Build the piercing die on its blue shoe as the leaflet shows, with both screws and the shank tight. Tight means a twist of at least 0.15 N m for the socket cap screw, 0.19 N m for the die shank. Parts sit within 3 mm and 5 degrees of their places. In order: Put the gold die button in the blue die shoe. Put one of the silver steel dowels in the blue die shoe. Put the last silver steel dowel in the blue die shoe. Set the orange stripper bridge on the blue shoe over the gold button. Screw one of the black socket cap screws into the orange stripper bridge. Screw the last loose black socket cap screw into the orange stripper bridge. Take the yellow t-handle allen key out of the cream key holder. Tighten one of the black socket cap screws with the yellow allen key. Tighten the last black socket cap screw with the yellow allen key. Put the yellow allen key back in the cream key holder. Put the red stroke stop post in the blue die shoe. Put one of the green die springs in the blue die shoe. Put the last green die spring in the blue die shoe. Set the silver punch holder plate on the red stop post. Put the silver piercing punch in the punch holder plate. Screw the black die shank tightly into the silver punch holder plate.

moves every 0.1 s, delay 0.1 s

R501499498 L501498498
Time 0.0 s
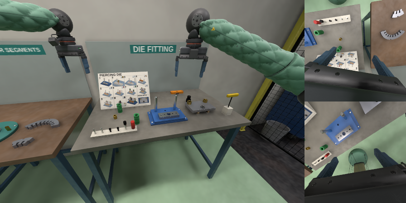C529 R544533375500600500599500484110e643533320 L398531385500600500401500516110e334482274

B502498503
B507493510
B514487519
R503500501 B521482528
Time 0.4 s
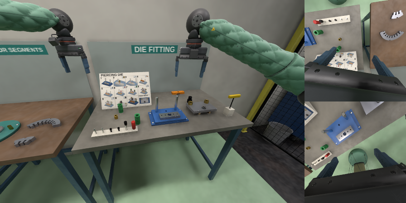C529 R544533375500600500599500484110e644533319 L398531385500600500401500516110e335482276

B526477536
L501499500 B531472543
B534470547
B535470547
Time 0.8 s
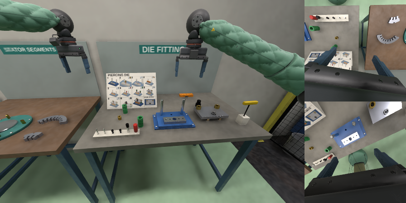C529 R544534375500600500599500484110e643533316 L398532385500600500401500516110e334482276

B535469547
B531472542
B527476538
B522481530
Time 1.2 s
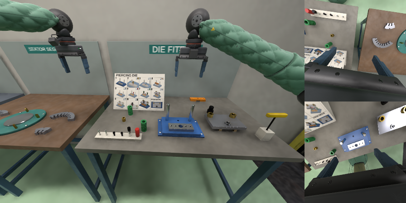C529 R544534375500600500599500484110e642532319 L398531385500600500401500516110e333482274

B516486521
B508492511
hold
hold
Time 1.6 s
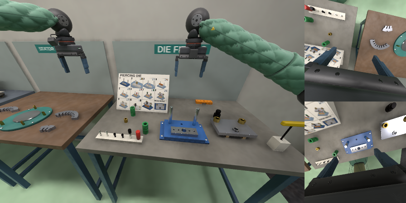C529 R544534374500600500599500484110e643532319 L397532384500600500401500516110e333482273

hold
hold
hold
hold
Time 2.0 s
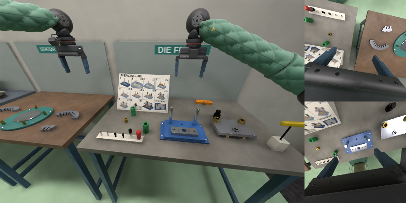C529 R544533375500600500599500484110e643533320 L398531385500600500401500516110e334482275

hold
hold
hold
hold
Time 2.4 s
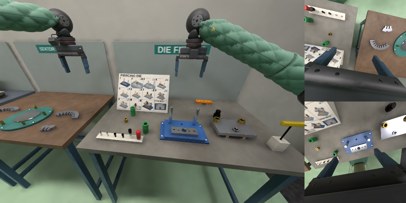C529 R544533375500600500599500484110e643533320 L398531385500600500401500516110e334482274

hold
hold
L499499497
L496499496500499500500
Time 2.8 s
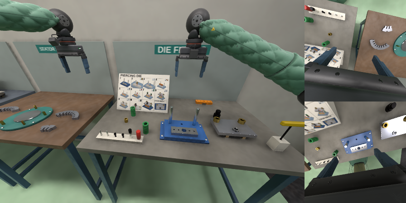C529 R544533375500600500599500484110e643533320 L398531385500600500401500516110e334482275

L493499495
L491499494500498500500
L490500492500498500500
L488501491500497500500e497503497
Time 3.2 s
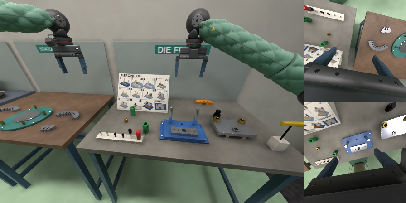C529 R544533375500600500599500484110e643533320 L394532383500600500401500514110e332484273

L487502491500497500500e496503495
L485502490500497500500e495506495
L484504489500497500500e493509495
L483505488500496500500e492510494
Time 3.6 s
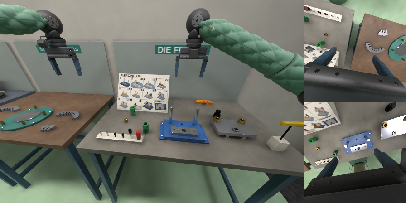C529 R544533375500600500599500484110e643532320 L388534380501600500400501509110e329487268

L483506487500496500500e491511493
L483507486500496499500e491513492
L482508486500496499500e490515492
L483509486499497499500e490515493
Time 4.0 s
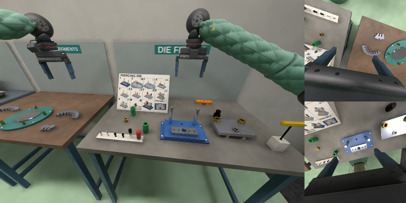C529 R544533375500600500599500484110e643533320 L380538374502600500400502503110e322495261

L484511486499497499500e490516494
L485513486499496499500e490518493
L486514485499496499500
L488515485499497499500
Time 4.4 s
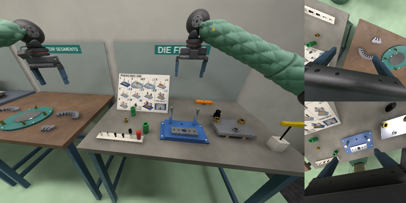C529 R544534375500600500599500484110e644533320 L374543369504600499400504498110e318502257

L490516486499497499500
L492518487499498499500
L495519488499498499500e491526500
L497519489499498498500e492528502
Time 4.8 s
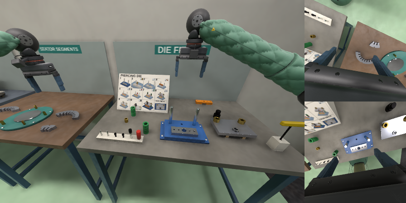C529 R544533375500600500599500484110e644533320 L369551364506600498400506495110e313513252

L499519490498499498500e492529504
L502519491e493529506
L505519492499500499500e494530508
L508519493e495534512
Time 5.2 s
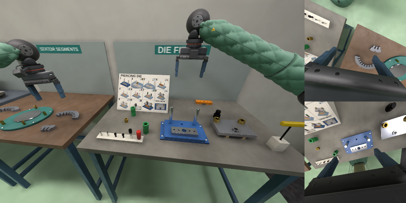C529 R544534375500600500599500484110e644533320 L369560361508600496401508493110e309525251

L510518494499500499500e495537514
L513517495499501499500e496538517
L515516497499502499500e497540520
L517515498e499539523
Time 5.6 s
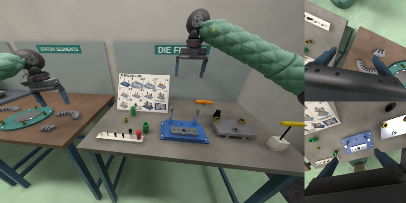C529 R544534375500600500599500484110e644533320 L374569360510599495401510494110e307539255

L519514498500502500500e500537523
L520512499500503500500e502535524
L521510499500503500500
L522509500500503500500
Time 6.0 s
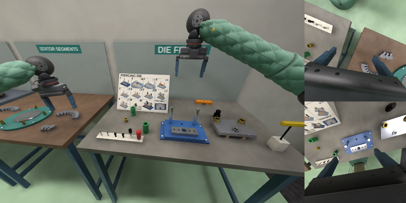C529 R544533375500600500599500484110e644533320 L382574360510599494401510497110e307547260

Re496502503 L522507501501503501500e505529527
L523506501501504501500e505525527
L525505500501504502500e507523529
L525505501501504502500e507520528
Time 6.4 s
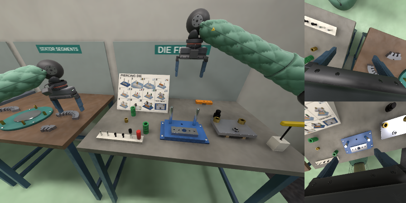C529 R544533375500600500599500484110e644533320 L390578360509599494400509502110e309557268

L523503501501504501500e509515527
L521501500501503501500e509513525
L520500500501503502500e508512524
L519499500502503502500e508510522
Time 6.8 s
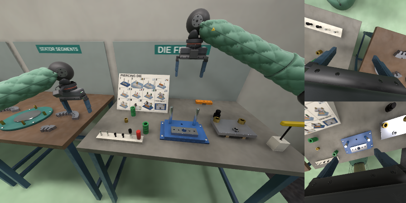C529 R544533375500600500599500484110e644533320 L400580361506600495400507507110e311562277

L519499500502503502500e509510523
L518499500502503502500e508506520
L516498500e508506519
L514497499501502501500e507503516
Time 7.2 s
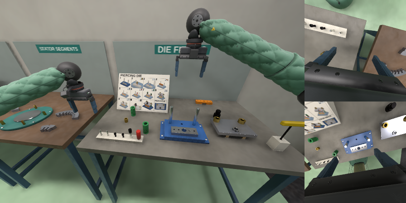C529 R544534375500600500599500484110e643533320 L408580362503600498401503511110e315565286

L513498499501503502500e507505517
L512497499
L510498499501501501500
L508497499501501501500
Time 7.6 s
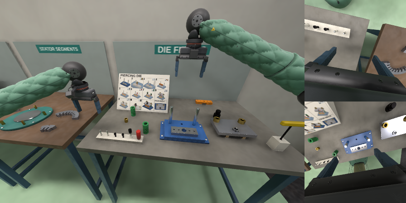C529 R544533375500600500599500484110e643533320 L412580362501600499401501514110e317565291

L506498499501501501500
L504498499e502501506
hold
hold
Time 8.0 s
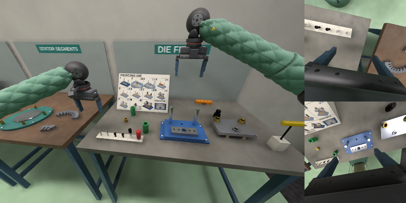C529 R544533375500600500599500484110e643532320 L414579362500600500401500515110e317564292

hold
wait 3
L502497498
L502497497
L502497498
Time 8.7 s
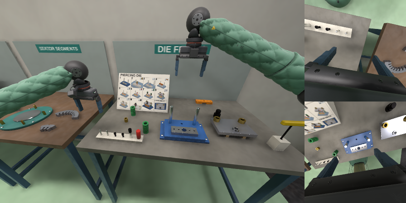C529 R544533375500600500599500484110e643532320 L414578362500600500401500515110e317564293

hold
hold
R503495500500501500500e499494500 L503494500
R506493503500503500460e502487496 L508493503500501500460
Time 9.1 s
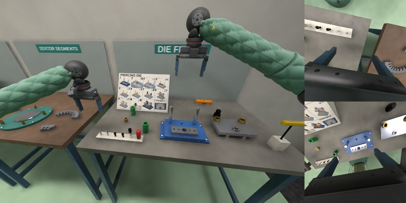C529 R544533375500600500599500484110e643531319 L414578361500600500401500515110e318564293

R514502511500508500460e507483490 L519502509501501500460
R522517520500512500460e512481484 L530515516501500500460
R528525527500516500462e513478481 L537523522500500500460e525514539
R531528530501518500500e511475481 L541526524500500500476e527513541
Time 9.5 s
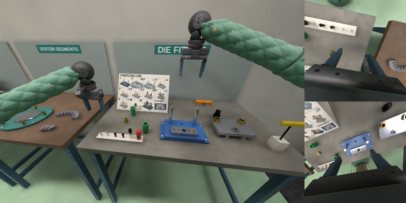C529 R549535380501600499597499474076e647525315 L421581366500600500401500516069e322568301

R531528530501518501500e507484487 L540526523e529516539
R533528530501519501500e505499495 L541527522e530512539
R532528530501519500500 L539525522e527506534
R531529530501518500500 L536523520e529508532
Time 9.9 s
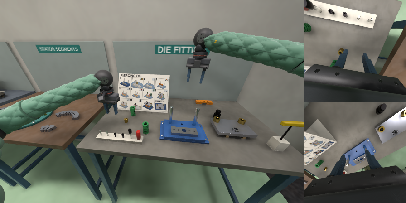C529 R562548393500600499586500449059e652518307 L438593376500600500401500516045e333573317

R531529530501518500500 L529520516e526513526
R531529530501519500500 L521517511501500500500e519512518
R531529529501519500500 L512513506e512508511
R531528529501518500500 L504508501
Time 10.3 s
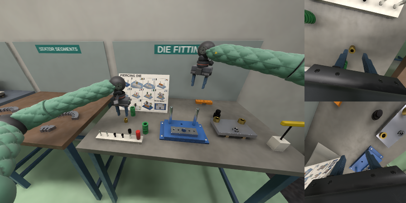C529 R576563408500600499567500425059e653526308 L451603384500600500401500516045e342576327

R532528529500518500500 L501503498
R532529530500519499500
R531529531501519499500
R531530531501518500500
